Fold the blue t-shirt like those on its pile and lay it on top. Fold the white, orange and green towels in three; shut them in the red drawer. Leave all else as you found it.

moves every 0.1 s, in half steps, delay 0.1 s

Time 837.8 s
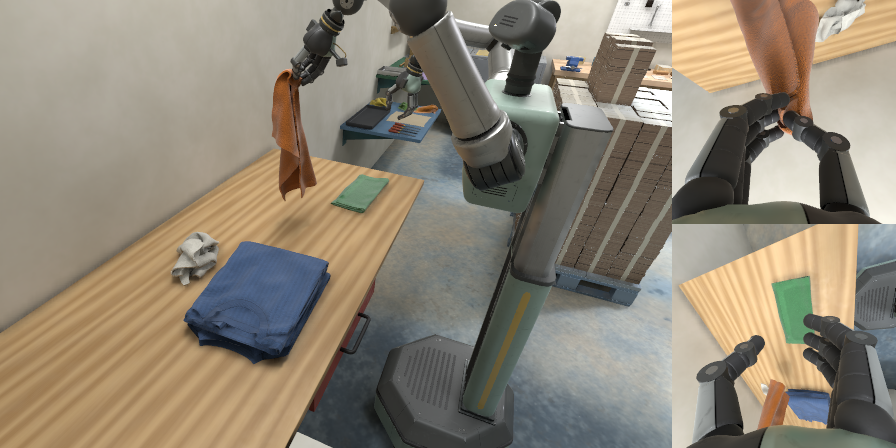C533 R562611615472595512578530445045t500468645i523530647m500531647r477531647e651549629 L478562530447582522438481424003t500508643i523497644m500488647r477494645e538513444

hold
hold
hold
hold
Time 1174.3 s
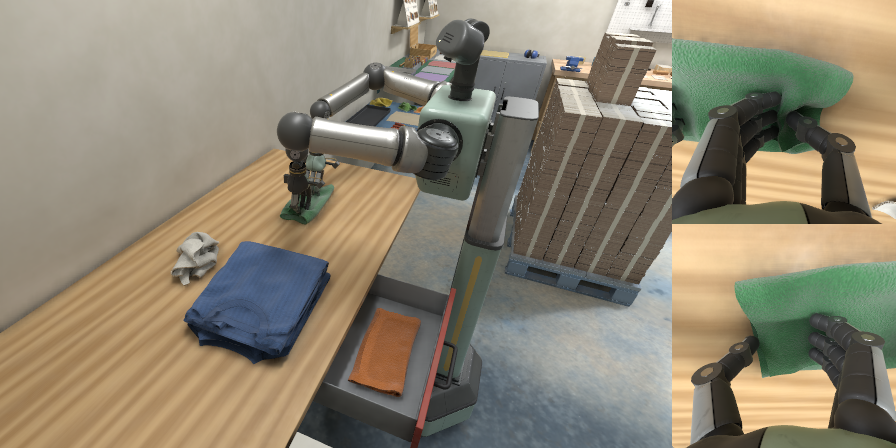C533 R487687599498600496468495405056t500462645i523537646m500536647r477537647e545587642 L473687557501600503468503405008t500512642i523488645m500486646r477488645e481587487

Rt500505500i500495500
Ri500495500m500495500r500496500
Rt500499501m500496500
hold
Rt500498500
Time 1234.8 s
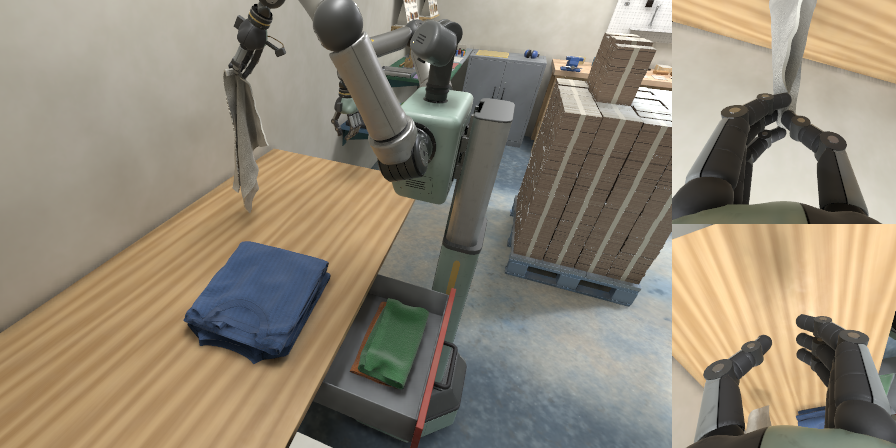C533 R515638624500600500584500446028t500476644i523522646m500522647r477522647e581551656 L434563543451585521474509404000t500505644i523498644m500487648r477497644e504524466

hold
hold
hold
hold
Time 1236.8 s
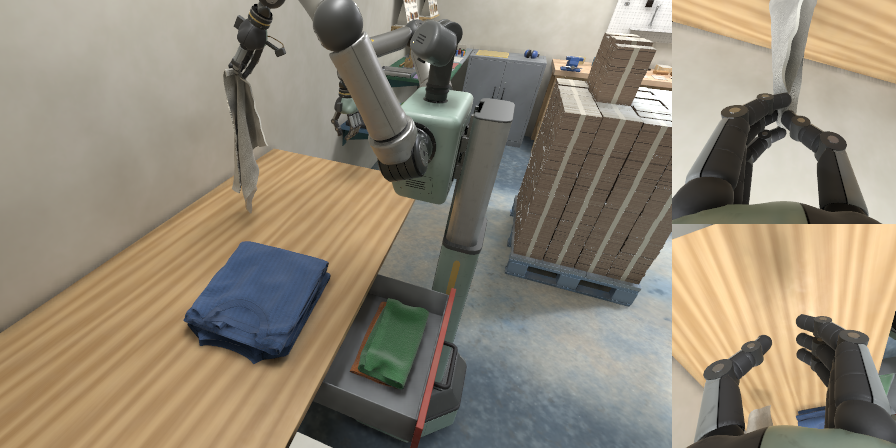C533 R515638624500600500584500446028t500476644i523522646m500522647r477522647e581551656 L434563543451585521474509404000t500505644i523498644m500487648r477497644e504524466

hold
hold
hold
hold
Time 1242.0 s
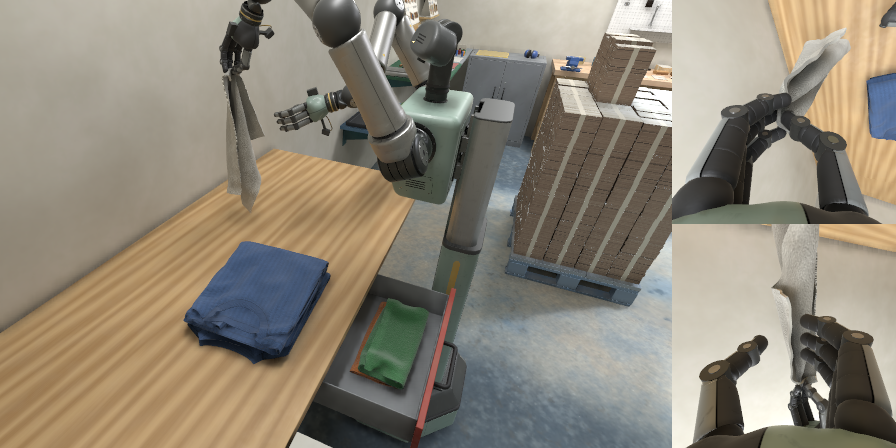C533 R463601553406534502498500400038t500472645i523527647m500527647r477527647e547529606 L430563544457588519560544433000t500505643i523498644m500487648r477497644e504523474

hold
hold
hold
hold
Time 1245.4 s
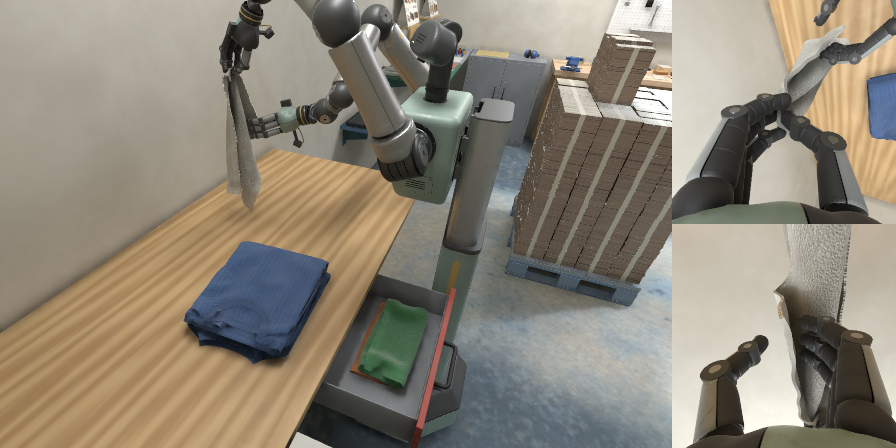C533 R442608555406528519480500402036t500472645i523526647m500526647r477526647e536535587 L430563544457588519560544433000t500505643i523498644m500487648r477497644e504523474

hold
hold
hold
hold
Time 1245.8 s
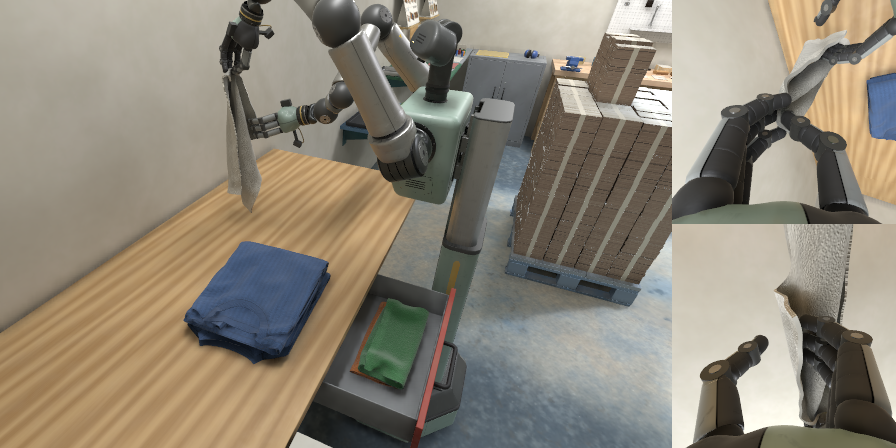C533 R442608555406528519480500402036t500472645i523526647m500526647r477526647e536535587 L430563544457588519560544433000t500505643i523498644m500487648r477497644e504523474

hold
hold
hold
hold
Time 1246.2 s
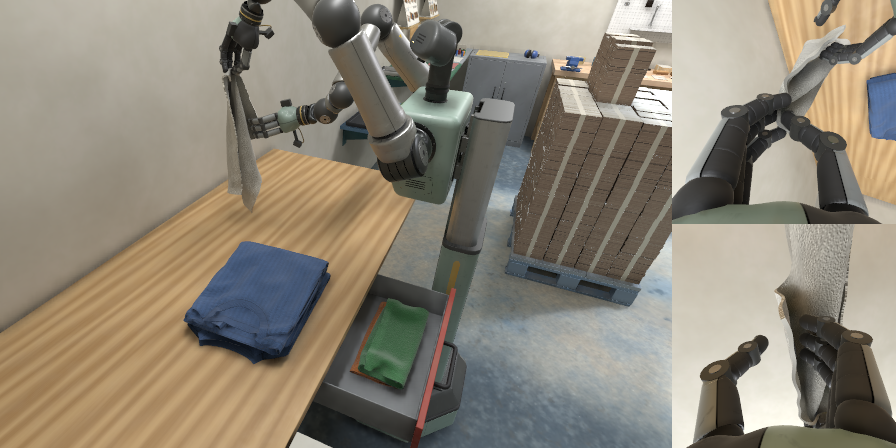C533 R442608555406528519480500402036t500472645i523526647m500526647r477526647e536535587 L430563544457588519560544433000t500505643i523498644m500487648r477497644e504523474

hold
hold
hold
hold
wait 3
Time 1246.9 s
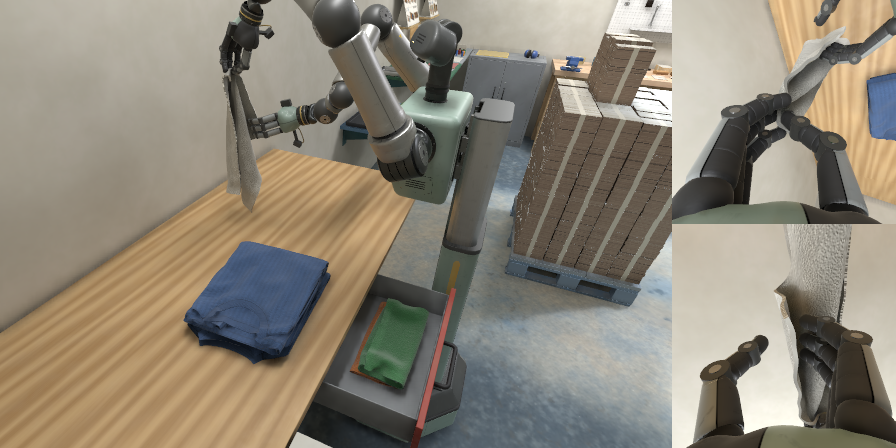C533 R442608555406528519480500402036t500472645i523526647m500526647r477526647e536535587 L430563544457588519560544433000t500505643i523498644m500487648r477497644e504523474

hold
hold
hold
hold
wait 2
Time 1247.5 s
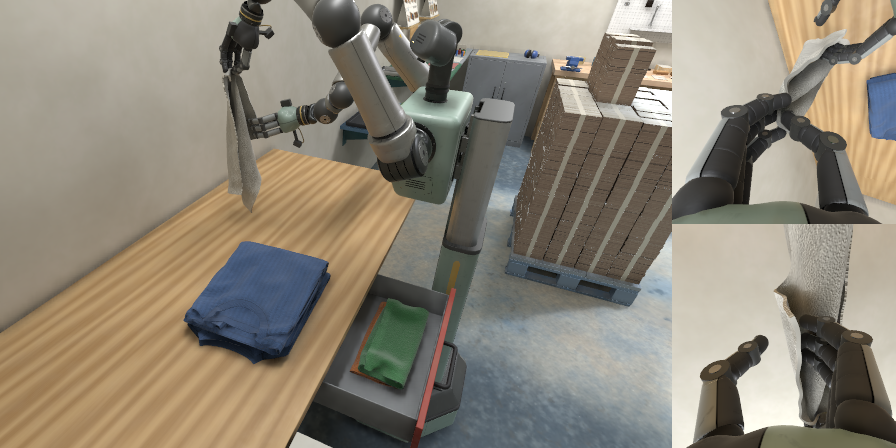C533 R442608555406528519480500402036t500472645i523526647m500526647r477526647e536535587 L430563544457588519560544433000t500505643i523498644m500487648r477497644e504523474

hold
hold
hold
hold
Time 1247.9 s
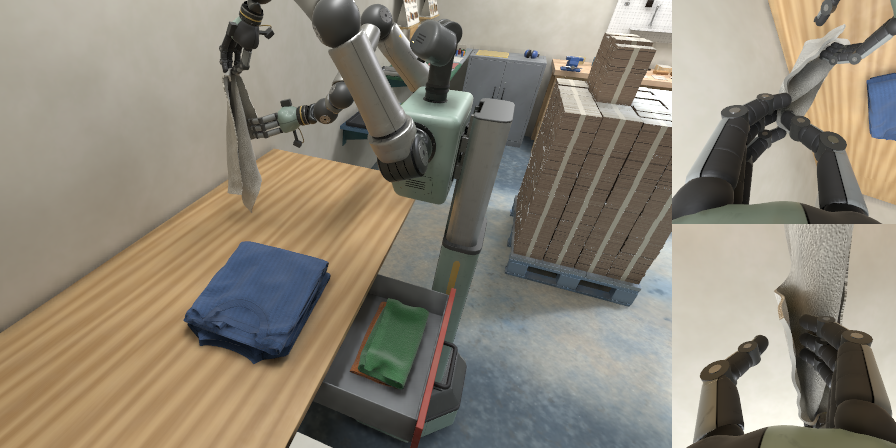C533 R442608555406528519480500402036t500472645i523526647m500526647r477526647e536535587 L430563544457588519560544433000t500505643i523498644m500487648r477497644e504523474

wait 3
Rt500501500i500498500m500498500r500498500
Ri500499500
Rt500506499i500497499m500496499r500496499
R503498500t500502500i500499500m500499500r500499500
Rt500503499i500498499m500498499r500498499
Rt500500501i500500501m500499500r500499500
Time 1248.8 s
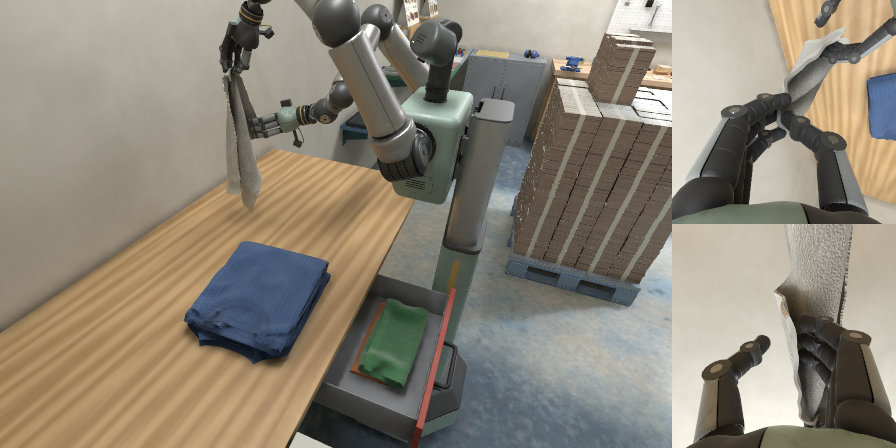C533 R442608555406528519480500402030t500475644i523524646m500523646r477523646e535535587 L430563544457588519560544433000t500505643i523498644m500487648r477497644e504523474

R506498499
Rt500504499i500498500m500498500r500498500
R503498500t500501500i500499500m500499500r500499500
Rt500503499i500498499
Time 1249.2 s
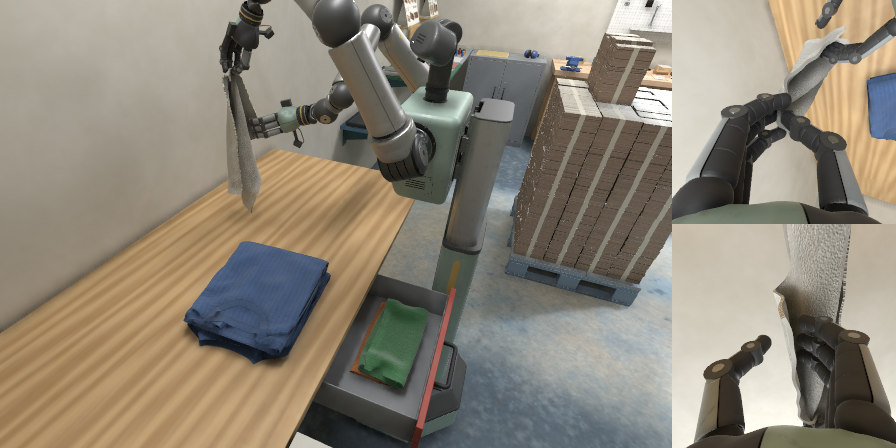C533 R442608555406528519480500402028t500477644i523523647m500522646r477522646e536535586 L430563544457588519560544433000t500505643i523498644m500487648r477497644e504523474

Rt500506498i500496499m500497499r500497499
Rt500501500i500497500m500498500r500498500
Ri500499500m500499500r500499500
Rt500503500i500498500m500498500r500498500
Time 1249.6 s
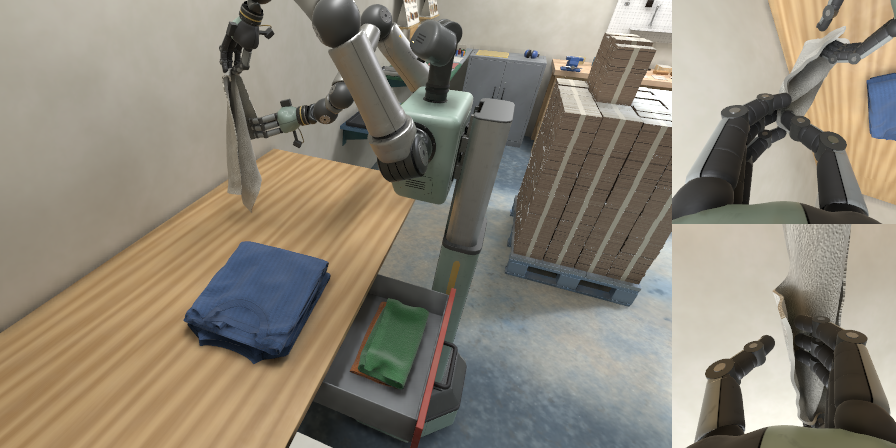C533 R442608555406528519480500402023t500480644i523520646m500520646r477520646e535535586 L430563544457588519560544433000t500505643i523498644m500487648r477497644e504523474

Rt500498501i500501500m500501500r500501500
Rt500503500i500498500m500499500r500499500
Rt500499501i500500501m500500501r500500501
Rt500501500i500499500m500499500r500499500
R503498500t500505498i500497499m500497499r500497499
Rt500501500i500497500m500498500r500498500
Rt500502500i500498500r500499500
Rt500506498i500497499m500497499r500497499
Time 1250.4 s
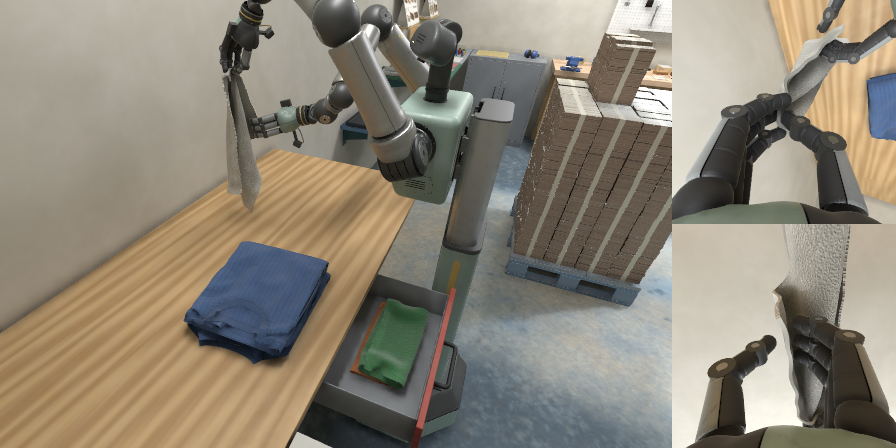C533 R442608554406528519480500402019t500482644i523518646m500518646r477518646e535535586 L430563544457588519560544433000t500505643i523498644m500487648r477497644e504523474

Rt500498501i500501500m500501500r500501500
Rt500502500i500498500m500498500r500499500
R503498500t500497502i500501501m500501501r500501501
Rt500498501
Rt500503500i500499500m500499500r500498500
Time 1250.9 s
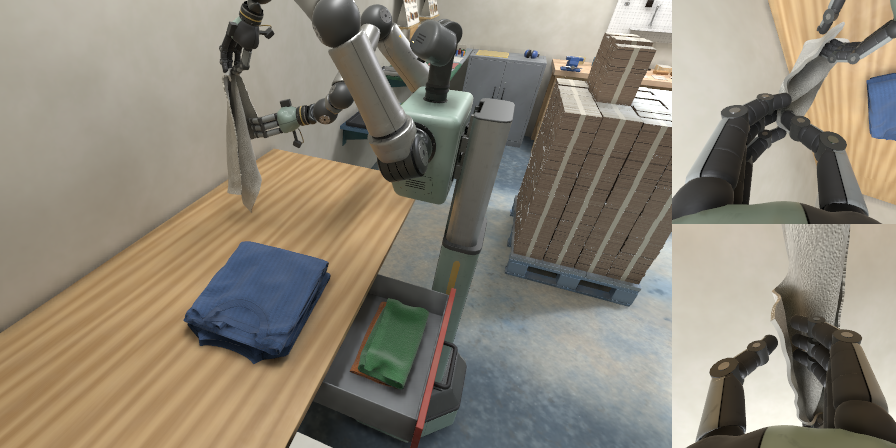C533 R442608554406528519480500402016t500483644i523516646m500517646r477517646e535535586 L430563544457588519560544433000t500505643i523498644m500487648r477497644e504523474

R504498501t500501500i500499500m500499500r500499500
hold
Rt500504498i500497499m500497499r500498499
R503498500t500500501i500499500m500499500r500499500
Rt500501500i500497500m500497500r500496500
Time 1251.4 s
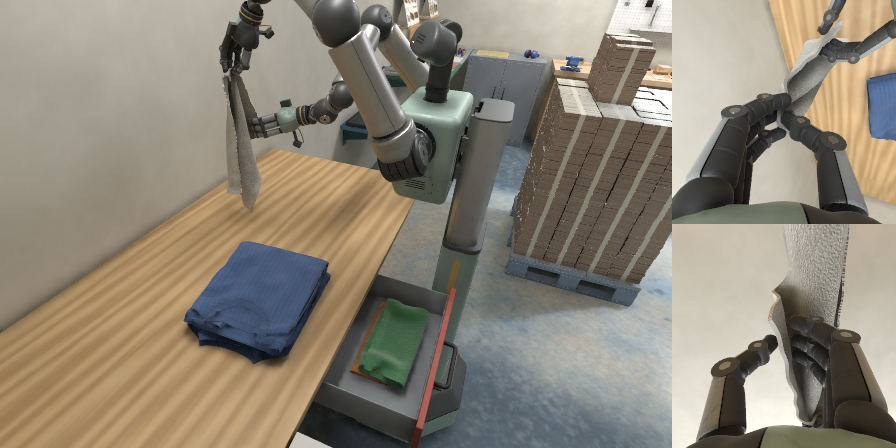C533 R442608554406528519480500402012t500485644i523515646m500515646r477516646e535535586 L430563544457588519560544433000t500505643i523498644m500487648r477497644e504523474

Rt500501500i500499500m500499500r500499500
R504498501t500500501r500500501
Rt500499500i500501500m500501500r500501500
Rt500504499i500498500m500498500r500498500
Rt500501500i500500501m500500501r500499500
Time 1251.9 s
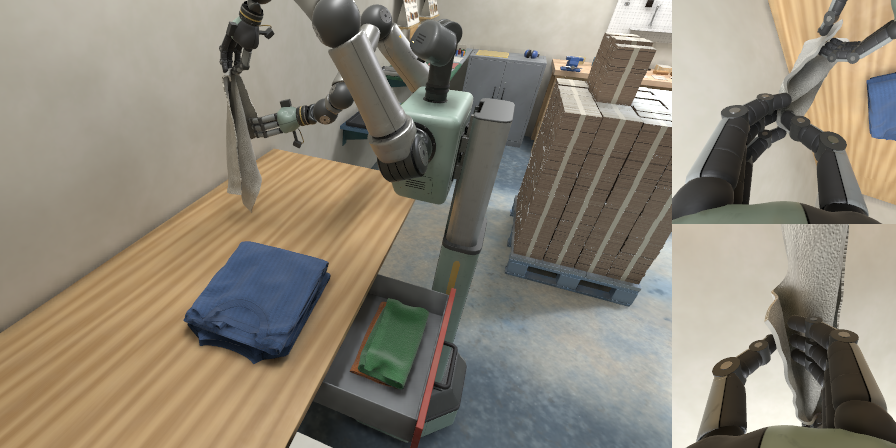C533 R442608554406528519480500402010t500486644i523513646m500514646r477514646e535535586 L430563544457588519560544433000t500505643i523498644m500487648r477497644e504523474

Rt500502500i500499500m500499500r500499500
Rt500506498i500497499m500497499r500497499
Rt500499500i500499500m500499500r500499500
Rt500503499i500498499m500498499r500498499
Rt500505498i500497499m500497499r500497499
R503498500t500510496i500494498m500494498r500495498
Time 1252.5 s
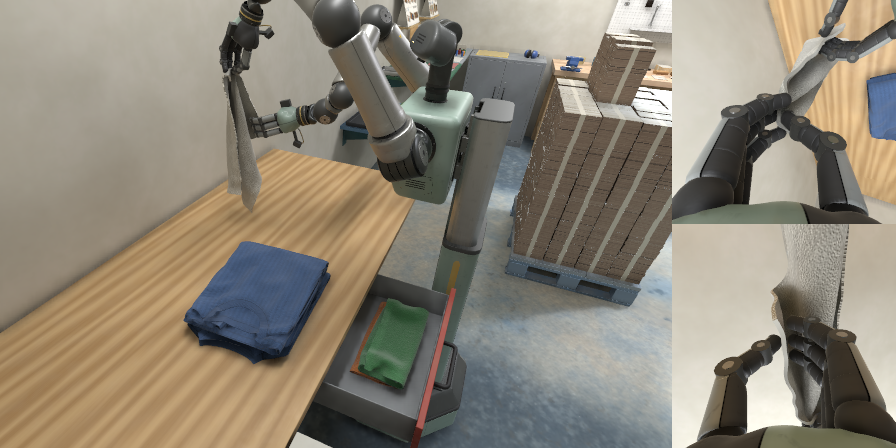C533 R442608554406528519480500402005t500489644i523511646m500512646r477512646e535535586 L430563544457588519560544433000t500505643i523498644m500487648r477497644e504523474

hold
Ri500496499r500496499
Rt500507497m500495498
Ri500498500m500494499
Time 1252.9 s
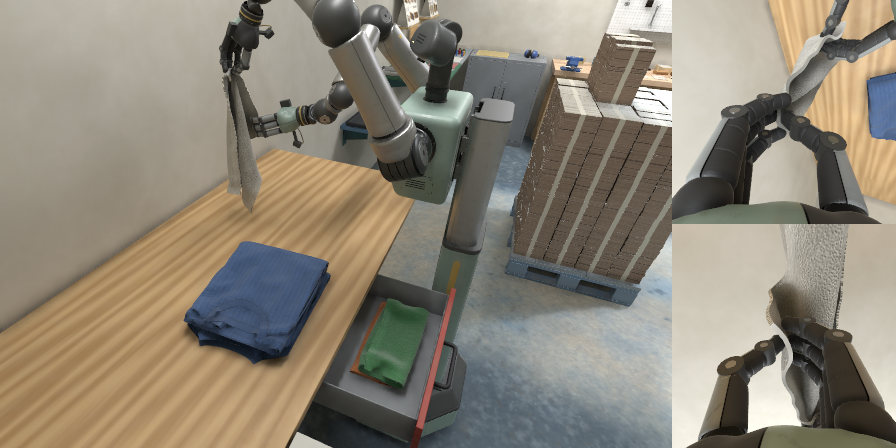C533 R442608554406528519480500402000t500493642i523506644m500511646r477508644e535535586 L430563544457588519560544433000t500505643i523498644m500487648r477497644e504523474

Rr500498500
hold
Rt500507497i500499500m500493498
hold
Rr500498500
Rt500508497i500499500
hold
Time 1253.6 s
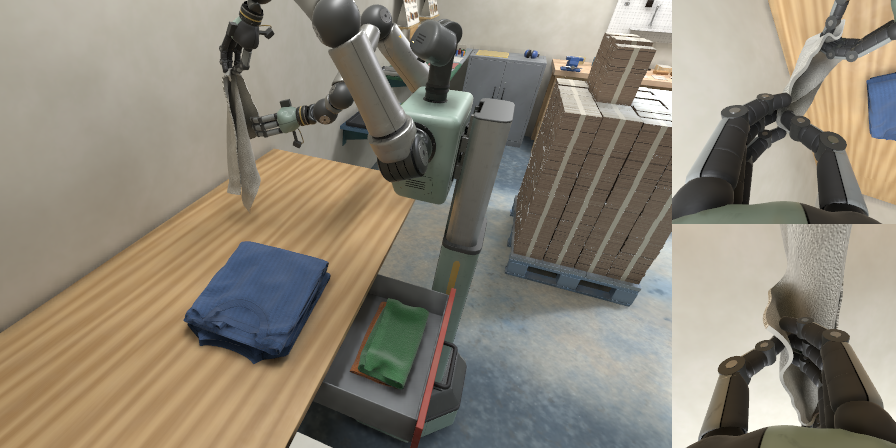C533 R442608554406528519480500402000t500493643i523504644m500511646r477507645e535535586 L430563544457588519560544433000t500505643i523498644m500487648r477497644e504523474

Rm500492498r500498499
Ri500499500r500497499
Rt500508496i500498499
R511494506504496498500m500491497 L506498502500498500500
R523486516510490490500t500509496 L512498502
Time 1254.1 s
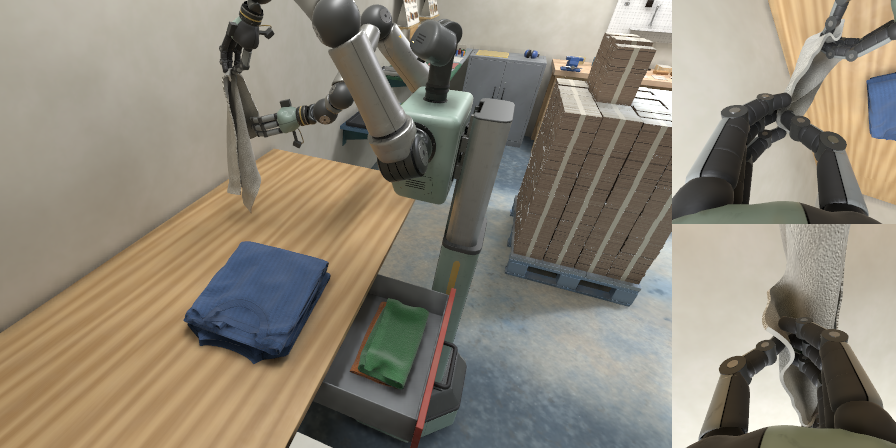C533 R442608554406528519480500402000t500493643i523503644m500511647r477506645e535535586 L430563544457588519560544433000t500505643i523498644m500487648r477497644e504523474

R532482523514488486500e536472552 L516498502500496500500
R534480525514488486500e540474552 L517498504501496498500
R531480522514486486500r500498499e538480556 L516498502
R528480520514486486500 L514500501501498498500e508496499
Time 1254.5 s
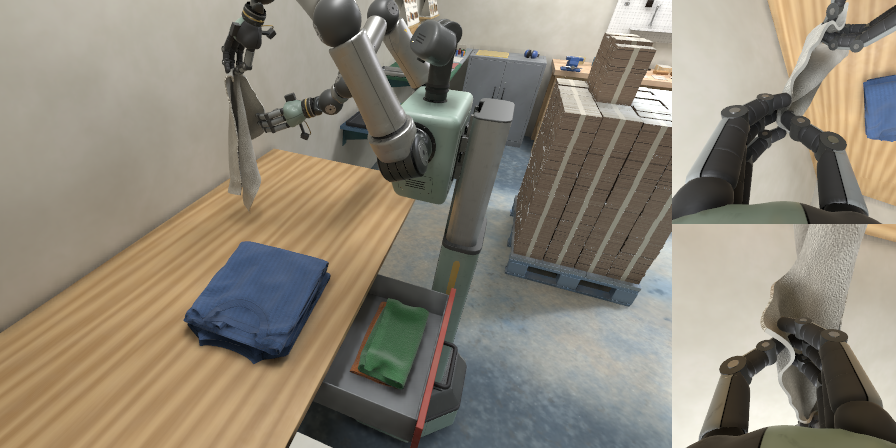C533 R447605558407534514489511401000t500494643i523502644m500511647r477505645e542530595 L432563545457589518562543435000t500505643i523498644m500487648r477497644e504523474

R528482520514488486500 L514502501501496498500e513494500
R529482521515488484500 L516502500e512494502
R528480522515486484500 L517500501501498498500e506496499
R527482521515486484500 L518502499501496498500
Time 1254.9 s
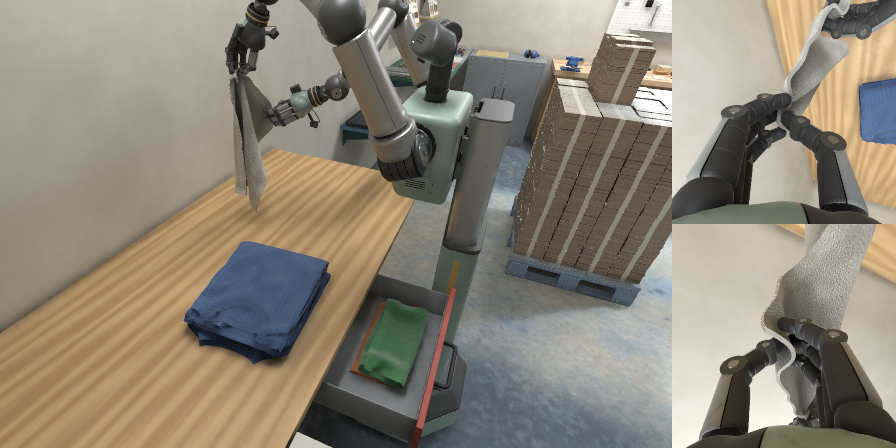C533 R453601562410543510501523403000t500494643i523502644m500511647r477504644e551526606 L434564545458589518564543436000t500505643i523498644m500487648r477497644e507522473

R524482522514488486500i500499500 L517504501
R524480522514488486500 L517504501501498498500
R525480520512488484500 L518504499501498498500
R525480520515486484500 L518504499501496498500
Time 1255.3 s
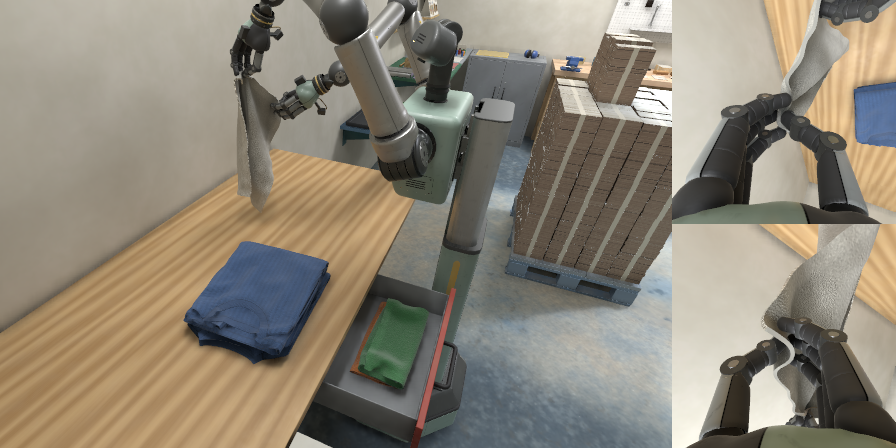C533 R458598567415552506514533407000t500494643i523502644m500511647r477503644e559525615 L438565545458589518566543438000t500505643i523498644m500487648r477497644e507521472

R525482520515486484500 L520504501
R522484520514488486500 L520504501500498497500
R522482520514488486500e515510530 L520506501500496497500
R522482520514488486500e510512529 L520508501
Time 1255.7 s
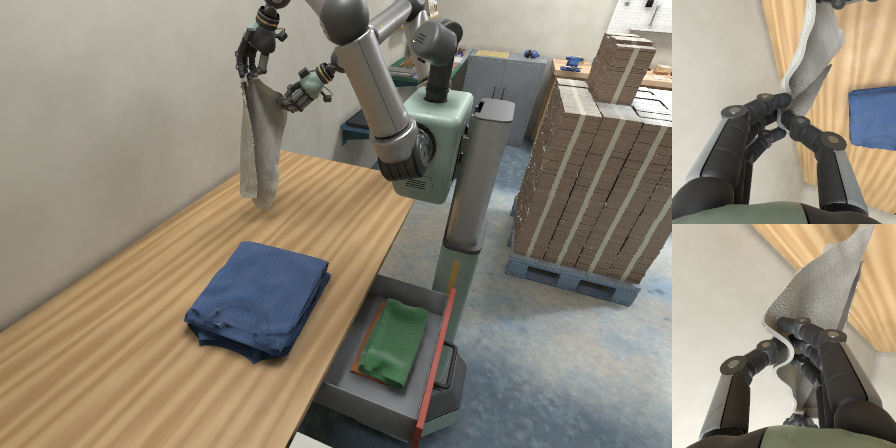C533 R463594571421562504527541413000t500494643i523502644m500511647r477503644e566525621 L441566545459590517568542440000t500505643i523498644m500487648r477497644e507521470

R522484520515488484500 L520508501501498498500
R521482519515488484500 L521506499501498498500
R520482516514488486500 L522506497501496498500
R522484517514486486500 L524508499
